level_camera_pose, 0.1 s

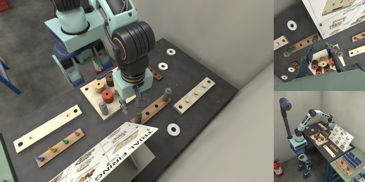R -3 467 238, 0 100 0, -87 0 -50, 48. Base. Camera 628, 2 84 54, 100 -3 0
R499617310500600500413500450048 B500500500

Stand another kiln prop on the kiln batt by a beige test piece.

R505620308501600500412500453048
